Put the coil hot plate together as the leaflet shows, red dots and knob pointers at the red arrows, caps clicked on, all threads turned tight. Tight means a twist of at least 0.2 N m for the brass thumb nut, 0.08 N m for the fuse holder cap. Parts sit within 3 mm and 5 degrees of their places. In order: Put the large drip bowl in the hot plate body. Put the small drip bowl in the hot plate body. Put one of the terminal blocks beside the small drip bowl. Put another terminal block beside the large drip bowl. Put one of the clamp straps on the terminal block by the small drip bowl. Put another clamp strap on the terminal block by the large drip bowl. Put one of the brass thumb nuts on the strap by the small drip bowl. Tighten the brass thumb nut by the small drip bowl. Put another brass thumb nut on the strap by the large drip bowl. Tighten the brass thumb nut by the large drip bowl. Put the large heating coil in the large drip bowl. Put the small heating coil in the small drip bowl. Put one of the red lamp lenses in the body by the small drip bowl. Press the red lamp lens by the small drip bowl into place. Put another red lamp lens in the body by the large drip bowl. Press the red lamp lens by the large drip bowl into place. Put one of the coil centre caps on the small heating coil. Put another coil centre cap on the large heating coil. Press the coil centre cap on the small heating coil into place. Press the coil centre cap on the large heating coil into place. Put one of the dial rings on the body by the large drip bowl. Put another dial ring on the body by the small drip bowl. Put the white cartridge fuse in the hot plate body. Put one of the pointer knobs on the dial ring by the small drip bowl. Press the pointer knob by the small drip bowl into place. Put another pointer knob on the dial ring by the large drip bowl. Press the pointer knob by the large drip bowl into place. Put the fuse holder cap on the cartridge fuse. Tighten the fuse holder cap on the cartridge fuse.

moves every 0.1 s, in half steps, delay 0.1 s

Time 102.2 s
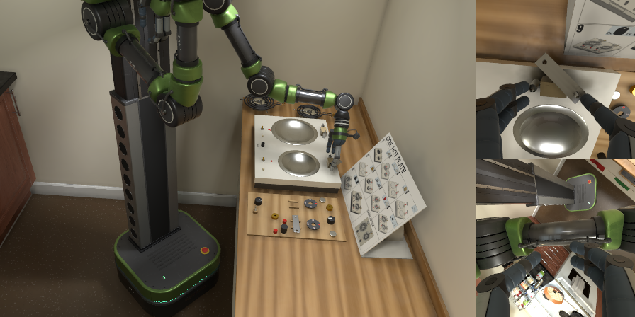C538 R446613532467588534560547435040t500471645i512528646m488528646e468657509 L617768603496600502496502400079t500548646i512452647m488453647e536701637

L530484522t500505500
L546490536
L554498552
L551504558
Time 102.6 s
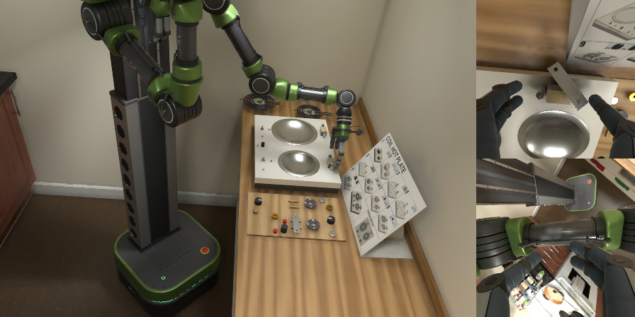C538 R446613532467588534560547435040t500471645i512528646m488528646e467657509 L624766607500600500497500400094t500556646i512445647m488445647e540699638

L540508552
L528506538
hold
hold
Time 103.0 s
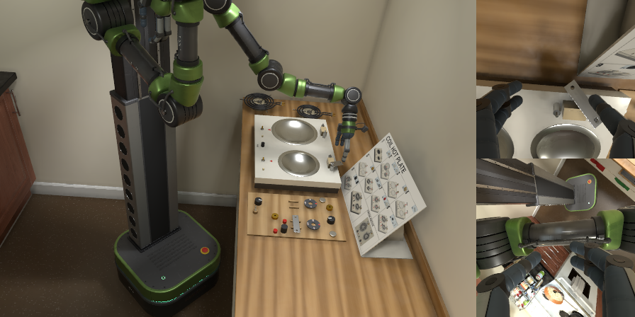C538 R447613532467588534560547435040t500471645i512528646m488528646e467657509 L630767614500600500496500400094t500556646i512445647m488445647e545696640

hold
L498498500
hold
hold
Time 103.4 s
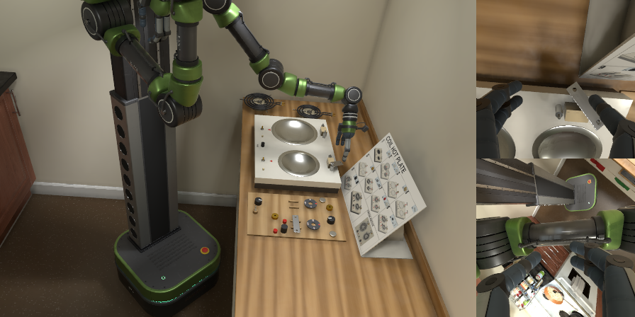C538 R446613532467588534560547435040t500471645i512528646m488528646e467657509 L630767614500600500497500400094t500556646i512445647m488445647e546695641

hold
L500506494510500500500
L502514488520500498500
L502530486520500498500
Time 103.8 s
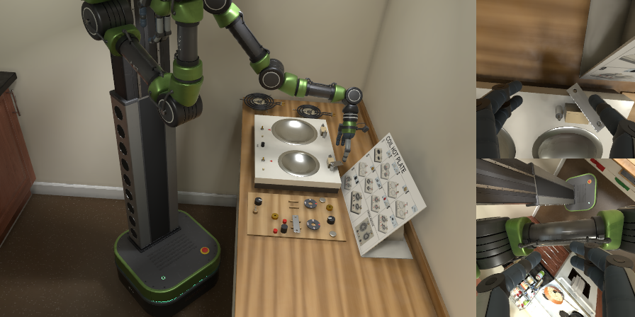C538 R446613532467588534560547435040t500471645i512528646m488528646e467657509 L631768614500600504497504400094t500556646i512445647m488445647e547694639

L500542490514500498500
L498544496
L496538500
L492524506
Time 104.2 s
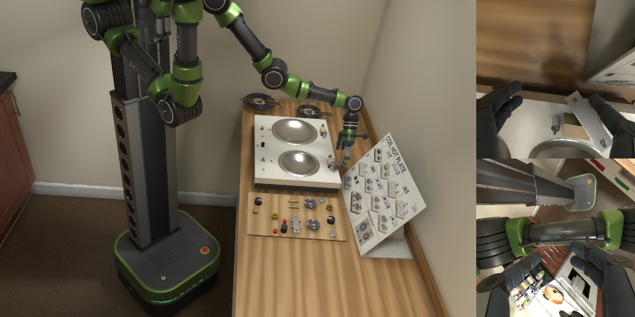C538 R446613532467588534560547435040t500471645i512528646m488528646e467657509 L631774613501599510497510401094t500556646i512445647m488445647e549692637

L490510512500500500500
L488498518
L486494522
L484490524
